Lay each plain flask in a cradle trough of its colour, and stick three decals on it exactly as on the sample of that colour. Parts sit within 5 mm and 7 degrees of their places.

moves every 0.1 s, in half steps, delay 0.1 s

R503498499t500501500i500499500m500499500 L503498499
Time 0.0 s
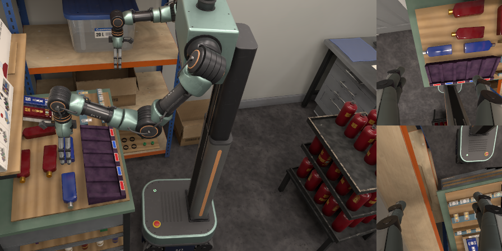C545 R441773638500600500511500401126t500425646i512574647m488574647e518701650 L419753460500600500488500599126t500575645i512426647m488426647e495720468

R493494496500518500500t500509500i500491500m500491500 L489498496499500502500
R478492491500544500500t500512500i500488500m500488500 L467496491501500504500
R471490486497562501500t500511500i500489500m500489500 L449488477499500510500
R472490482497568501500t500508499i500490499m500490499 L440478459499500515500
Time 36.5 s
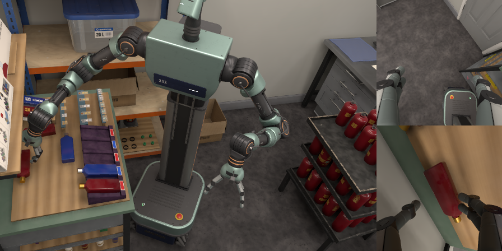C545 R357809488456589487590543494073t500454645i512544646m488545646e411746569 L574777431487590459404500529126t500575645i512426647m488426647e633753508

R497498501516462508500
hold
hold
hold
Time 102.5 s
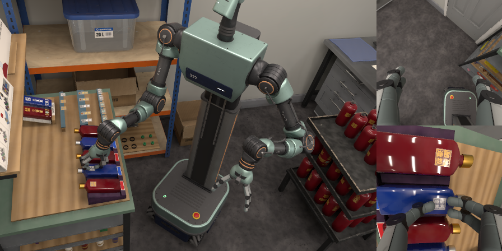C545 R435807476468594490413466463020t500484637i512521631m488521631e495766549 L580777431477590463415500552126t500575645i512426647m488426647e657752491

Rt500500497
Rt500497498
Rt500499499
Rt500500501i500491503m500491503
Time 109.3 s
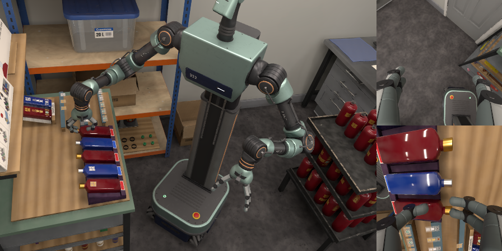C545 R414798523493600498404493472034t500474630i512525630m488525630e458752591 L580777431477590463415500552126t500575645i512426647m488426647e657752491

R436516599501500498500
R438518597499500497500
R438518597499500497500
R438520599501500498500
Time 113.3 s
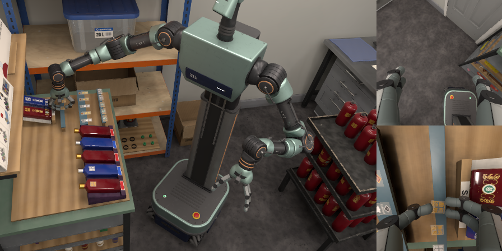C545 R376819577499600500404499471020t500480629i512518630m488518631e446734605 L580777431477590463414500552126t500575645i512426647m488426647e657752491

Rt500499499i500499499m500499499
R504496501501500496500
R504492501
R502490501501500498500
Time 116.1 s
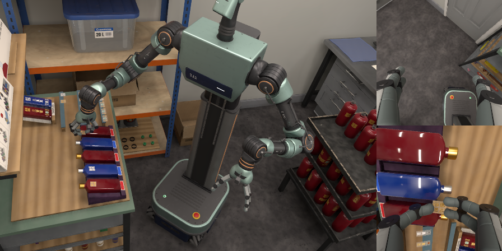C545 R418798515479598494412478459016t500483629i512515630m488515630e465758588 L580777431478590463414500552126t500575645i512426647m488426647e657753491

R549516423497496508500
R534522442
R520528460499498504500
R508530477
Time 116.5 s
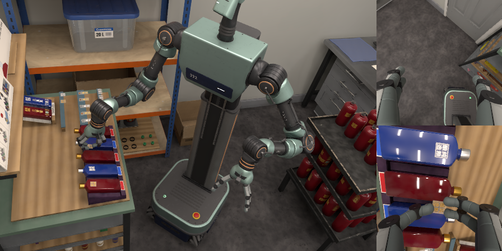C545 R429801498474596492414473457016t500483629i512515630m488515630e482767569 L580777431477590463414500552126t500575645i512426647m488426647e657752491

R499526491
R497520497
R496514501
R497510501
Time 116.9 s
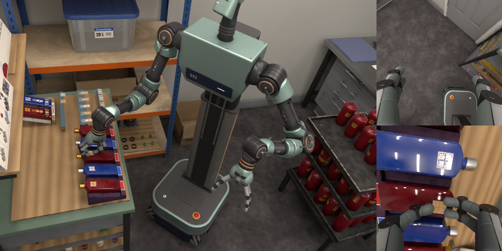C545 R429807495473596492415472456016t500483629i512515630m488515630e485768566 L580777431477590463414500552126t500575645i512426647m488426647e657752491

hold
hold
hold
hold
R499500502
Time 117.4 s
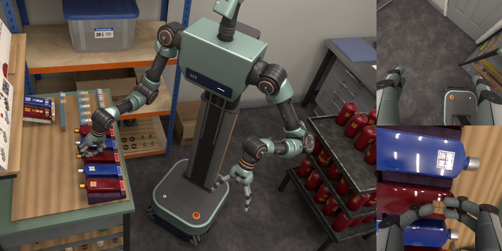C545 R429809495473596492415472456016t500483629i512515630m488515630e485768566 L580777431477590463414500552126t500575645i512426647m488426647e657752491

hold
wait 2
R501500504500498500500
hold
R501500504
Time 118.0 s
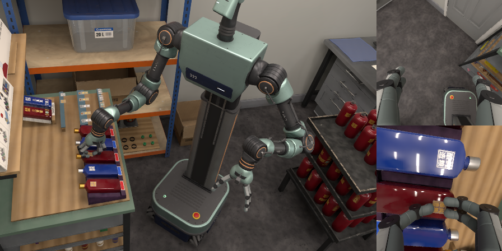C545 R429809495473596492415472456016t500483629i512515630m488515630e485768567 L580777431477590463415500552126t500575645i512426647m488426647e657752491

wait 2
R499498502i500499500
R497498501t500499500i500501500m500500499
R498498499t500498500i500503500m500503500
R496498499t500496500i500505500m500505500
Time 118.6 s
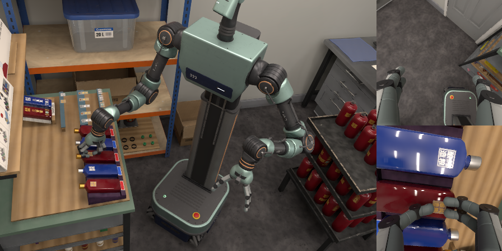C545 R429809495473596492415472455016t500483629i512515630m488515630e485768567 L580777431477590463415500552126t500575645i512426647m488426647e657752491

R498496499497498503500
R501496503495498509500t500496501
R503496503492500518500t500498500
R505496504489500522500
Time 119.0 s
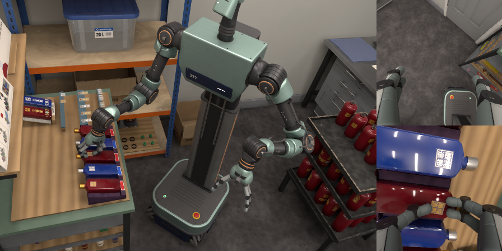C545 R428809495471595490416469455024t500479629i512520631m488520630e486768568 L580777431477590463414500552126t500575645i512426647m488426647e657752491

R503496503493500515500
Rt500500501
R499498502499500502500
R499500502
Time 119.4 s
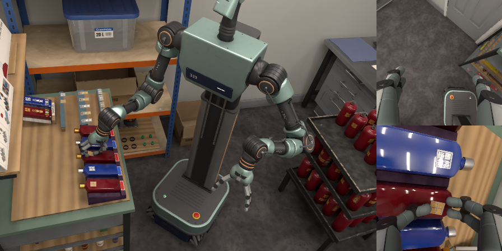C545 R429808495461591485420459457025t500478629i512520631m488520630e491770571 L580777431477590463415500552126t500575645i512426647m488426647e657752491

Rt500501500
R499498502500498500500t500499500i500501500m500501500
R504496501506488496500
R506492500509482492500i500501500
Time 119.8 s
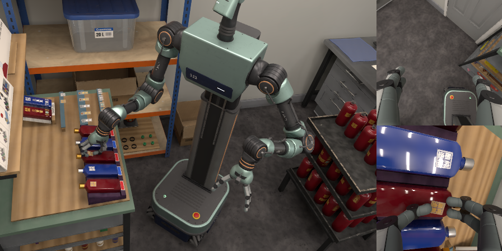C545 R429808495461591485420458457024t500479629i512520631m488520630e491770571 L580777431477590463414500552126t500575645i512426647m488426647e657752491

R510492501509486490500
R511492504507494492500
hold
R503494503501500498500
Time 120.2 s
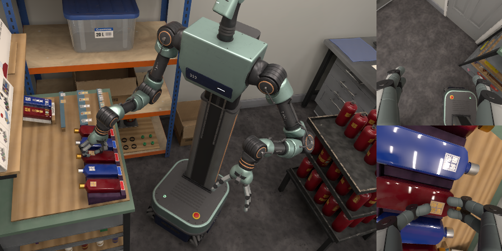C545 R430807495468594487423466447027t500477629i512521631m488521631e489769569 L580777431477590463414500552126t500575645i512426647m488426647e657752491

hold
R499498502
hold
hold
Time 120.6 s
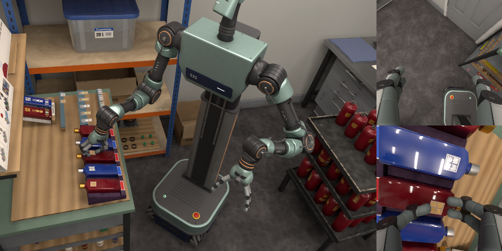C545 R431806495468594488422467447027t500477629i512521631m488521631e489769569 L580777431477590463415500552126t500575645i512426647m488426647e657752491

hold
Rt500508506
hold
Rt500506505
Rt500502503
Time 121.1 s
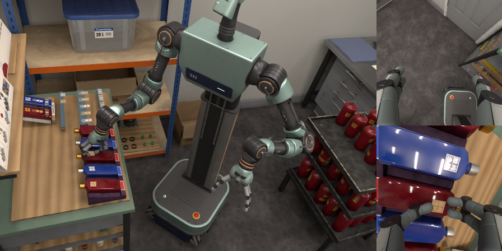C545 R431806495468594488422467447022t500482634i512521631m488521631e488769569 L580777431477590463414500552126t500575645i512426647m488426647e657752491

Rt500500502
hold
Rt500499501
hold
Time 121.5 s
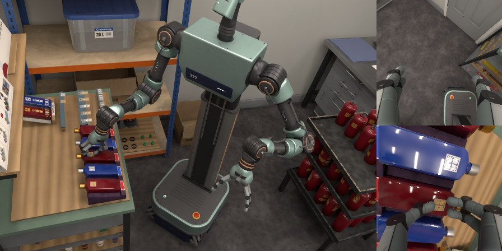C545 R431806495468594488422467447020t500484637i512521631m488521631e489769569 L580777431477590463415500552126t500575645i512426647m488426647e657752491

hold
hold
hold
hold
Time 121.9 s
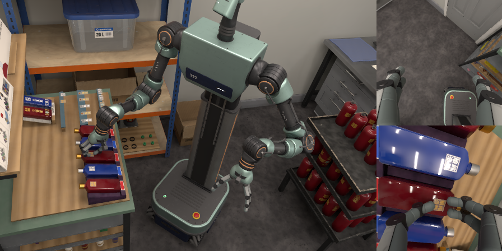C545 R431806495468594488422467447021t500483638i512521631m488521631e489769569 L580777431477590463414500552126t500575645i512426647m488426647e657752491

R497498503500498500500
R492498504
R495500503502498501500
R501502503
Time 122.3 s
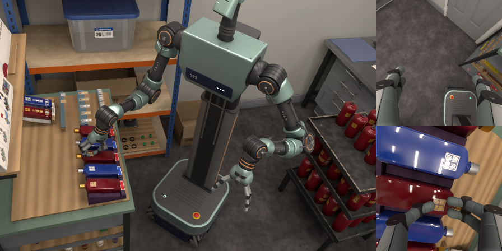C545 R430806495468594488423467446021t500483638i512521631m488521631e488769570 L580777431477590463414500552126t500575645i512426647m488426647e657752491

hold
Rt500501498
R501500503t500501497
Rt500501499
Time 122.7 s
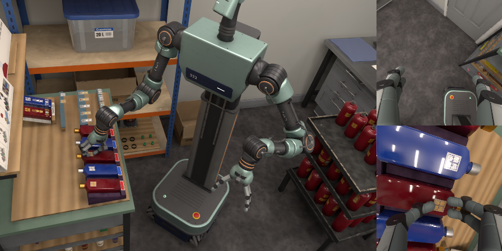C545 R430807495468594488423467445020t500484637i512521631m488521631e488769569 L580777431477590463414500552126t500575645i512426647m488426647e657752491

R499500502t500500501
Rt500499502
Rt500499502
Rt500499500i500491503m500491503
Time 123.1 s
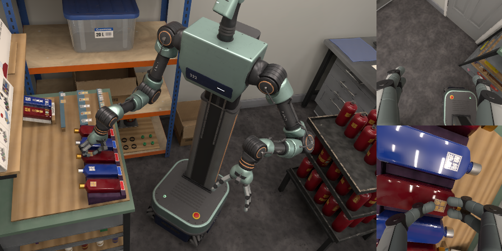C545 R430807495468594488423467445020t500484637i512521631m488521631e488769569 L580777431477590463415500552126t500575645i512426647m488426647e657752491

Rt500501497
Rt500499497i500491503m500491503
Rt500500499i500491502m500491502
Rt500499502i500491502m500491502
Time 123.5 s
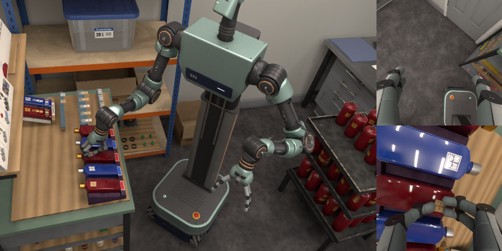C545 R430807495468594488423467445011t500484634i512512634m488512634e488769569 L580777431477590463415500552126t500575645i512426647m488426647e657752491

Rt500500503i500491502m500491502
Rt500499503i500491502m500491502
Ri500495503m500495503
Rt500500501i500499504m500499504
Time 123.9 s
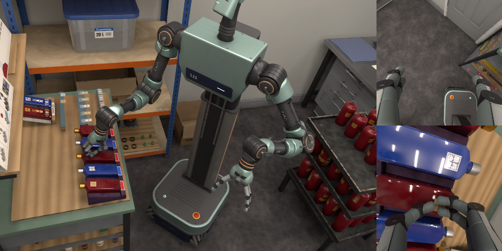C545 R430807495468594488423467445001t500484637i512502637m488502637e488769569 L580777431477590463414500552126t500575645i512426647m488426647e657752491

Rt500500499i500503505m500503505
Ri500505505m500505505
Ri500507505m500506505
Rt500498500i500510506m500509506
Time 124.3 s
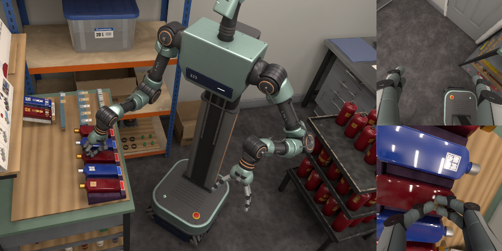C545 R430807495468594488423467445001t500483638i512501640m488501640e488769569 L580777431477590463415500552126t500575645i512426647m488426647e657752491

R499504502501500496500t500496503i500512506m500511506
R496508501504500493500t500495506i500513506m500512506
R494510500506500489500t500495506i500513506m500513506
R494512500505502491500t500495505m500514506
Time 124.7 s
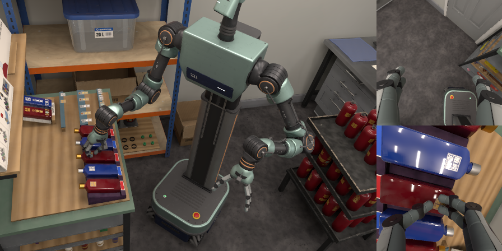C545 R431806495471595490422470445009t500480641i512507644m488505643e487768568 L580777431477590463415500552126t500575645i512426647m488426647e657753491

Rt500491506i500510505m500515506
Rt500488507
Rt500486506i500508504
R497520503t500482505i500506504m500509504
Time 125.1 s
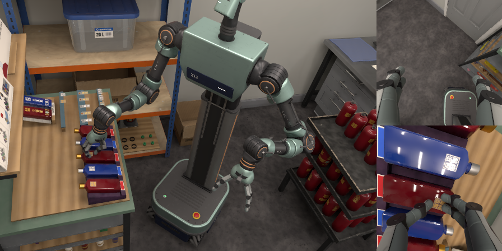C545 R431805495473596491421472445017t500479645i512513647m488513647e485768567 L581777431477590463415500552126t500575645i512426647m488426647e657753491

R500522506t500480503i500500502m500502502
R503522509t500479501i500496500m500496501
R505520510503500497500
R506512508504500493500t500506498i500495497
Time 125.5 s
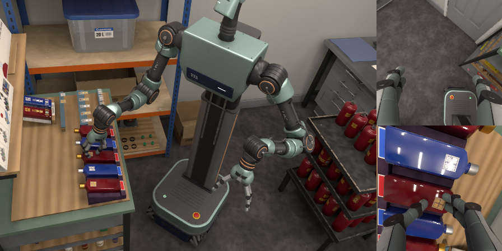C545 R431804495473596491421472445032t500466647i512513649m488517650e485768567 L580777431477590463414500552126t500575645i512426647m488426647e657753491

R503500505508500488500t500522494
R494486498510502482500t500516497i500499498
R491478495510502482500t500504500
Rt500496502i500501500
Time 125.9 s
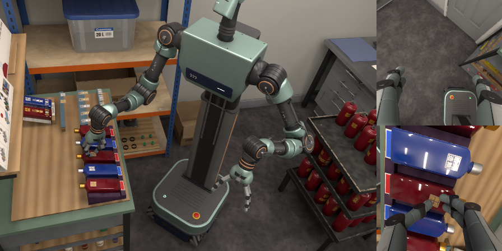C545 R431803495481598497419483444015t500479644i512509646m488513650e483767564 L580777431477590463414500552126t500575645i512426647m488426647e657753491

hold
hold
hold
hold
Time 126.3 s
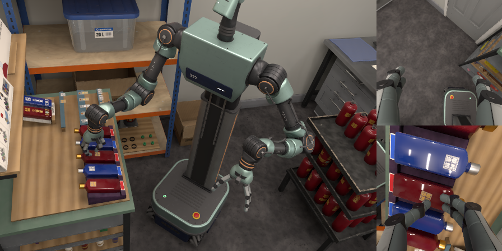C545 R431802495484599499418486444019t500475646i512509646m488512649e480765562 L580777431477590463414500552126t500575645i512426647m488426647e657752491

R504504506495512503500t500487495i500523496m500520494
R511510510490524505500t500491489i500523484m500520481
R517514512490530505500t500495485m500517482
R517514512490532505500t500502488i500506489m500507487
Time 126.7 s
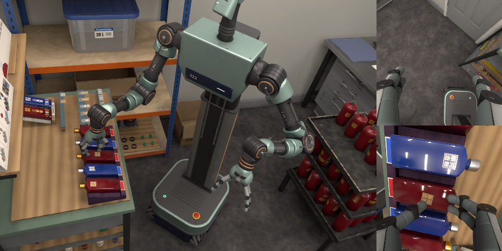C545 R432803496481598496413482454042t500467639i512525637m488526638e482766564 L580777431477590463414500552126t500575645i512426647m488426647e657752491

R515514511488532504500t500504494i500502497m500503496
R515516511488530504500t500503500i500498499m500498499
R512516508490524505500t500501506i500495498m500494498
R508516507494518506500t500491507i500499500m500498500
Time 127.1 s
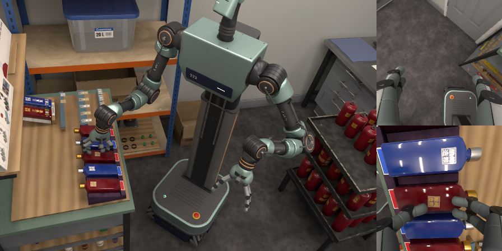C545 R435807498477597493406476476041t500471631i512529631m488529630e487768569 L580777431477590463415500552126t500575645i512426647m488426647e657752491

R503514505497510503500t500499499
R499512502t500508492i500497499m500497499
R497508501t500517489i500491497m500492497
R499502502499500502500t500502496i500497499m500498499
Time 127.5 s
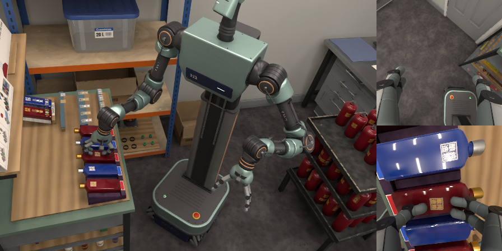C545 R435810499475597493405474483036t500473630i512526630m488526630e490769570 L580777431477590463415500552126t500575645i512426647m488426647e657752491

Rt500495501i500504501m500504501
R501498503i500506502m500506502
Rt500494502i500507502m500506502
R499500502i500504501
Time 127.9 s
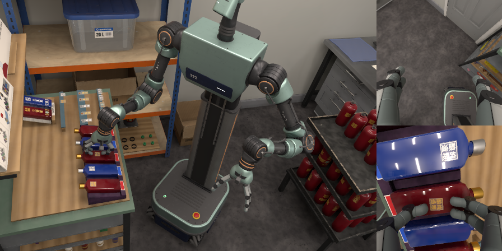C545 R435810499474596492405473483038t500472629i512527630m488527630e490769570 L580777431477590463414500552126t500575645i512426647m488426647e657752491

R497502501
hold
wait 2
R499500502
R497502501
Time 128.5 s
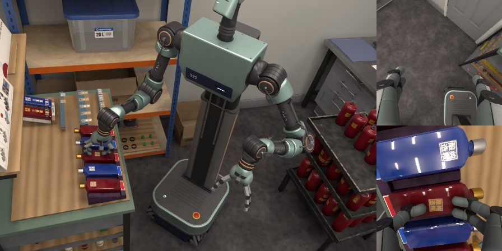C545 R435810498474596492405473483044t500469630i512530631m488530631e490769570 L580777431477590463414500552126t500575645i512426647m488426647e657752491

hold
R497500501
R497502501
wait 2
R497500501
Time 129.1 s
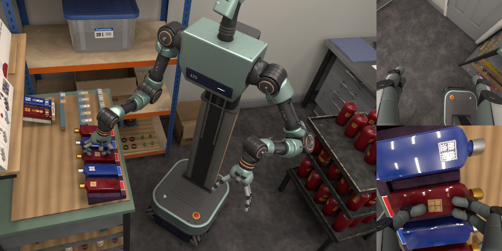C545 R434811498474596492405473483044t500469629i512530631m488530631e489769570 L580777431477590463415500552126t500575645i512426647m488426647e657752491

R497498501
R495498503m500501500
R495498503
R496498501
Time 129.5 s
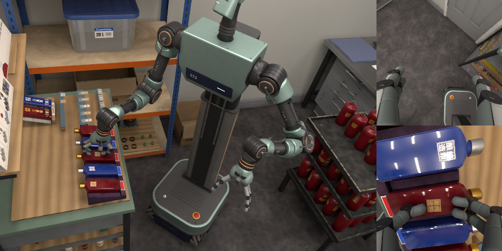C545 R434810498474596492405473483044t500469629i512530631m488530631e489769570 L580777431477590463414500552126t500575645i512426647m488426647e657753491

R496498501
R496498501
R495498503
hold
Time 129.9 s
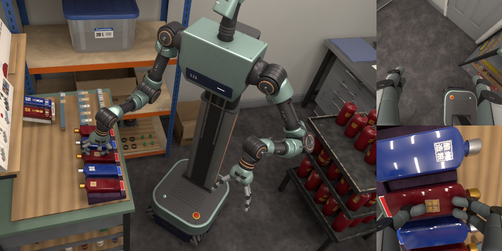C545 R433810498474596492405473483044t500469629i512530631m488530631e488769570 L580777431477590463414500552126t500575645i512426647m488426647e657752491

hold
hold
R498498499502494501500
R496498499504488501500
R496498501504484501500
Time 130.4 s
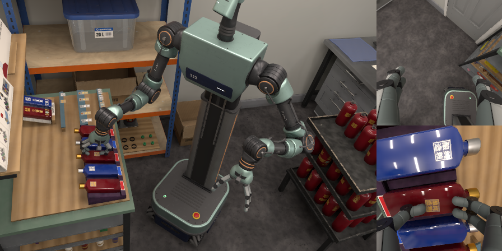C545 R433810498474596492405473482044t500469629i512530631m488530631e487769570 L580777431477590463414500552126t500575645i512426647m488426647e657752491

R497498501504484501500
R496498501504484501500
R496498501502486501500
R497498501502492501500
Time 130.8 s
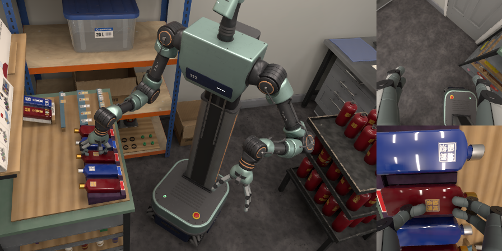C545 R432810498474596492409473470044t500469630i512530631m488530631e487768569 L580777431477590463414500552126t500575645i512426647m488426647e657752491

hold
hold
R498498499499496502500
R496498499502492501500
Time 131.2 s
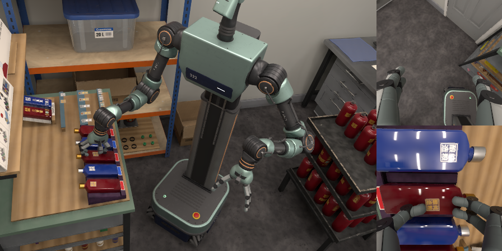C545 R431810498474596492410473466044t500469630i512530631m488530631e486768569 L580777431477590463415500552126t500575645i512426647m488426647e657752491

R494498498502490501500
R493498496502490501500
R495498496502492501500
R494498498502492501500
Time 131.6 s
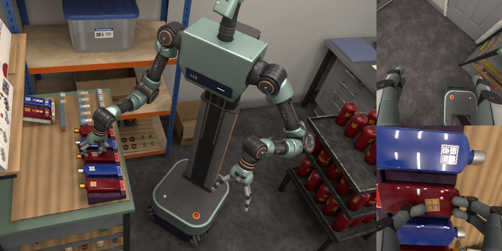C545 R430809497474596492412473460044t500469629i512530631m488530631e486768569 L580777431477590463415500552126t500575645i512426647m488426647e657752491

R494498498502492501500
R494498500502492501500
R496498501
hold
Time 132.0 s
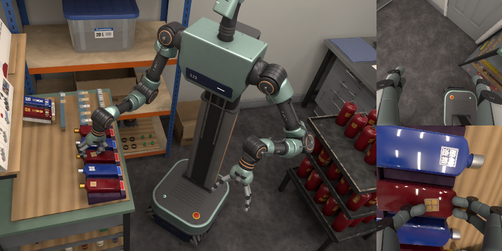C545 R429809496474596492415473455044t500469629i512530631m488530631e485768568 L580777431477590463414500552126t500575645i512426647m488426647e657752491

hold
hold
R497498501497502501500
R496498501497506501500
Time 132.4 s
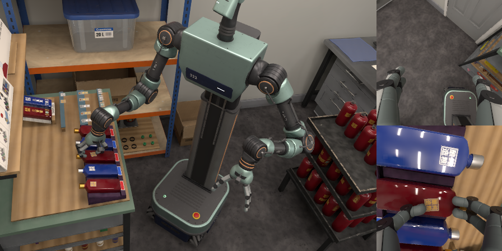C545 R429809496474596492415473454044t500469629i512530631m488530631e484768567 L580777431477590463414500552126t500575645i512426647m488426647e657752491

R496498501498510499500
R494498500498510499500
R494498500496510499500
R494498500496508499500
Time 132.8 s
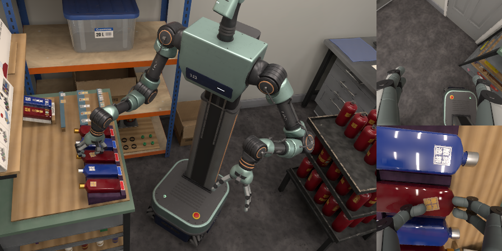C545 R428809496474596492412473460044t500469629i512530631m488530631e484767567 L580777431477590463415500552126t500575645i512426647m488426647e657752491

R495498503498508499500
R496498501497508501500
R497498501497506501500
hold
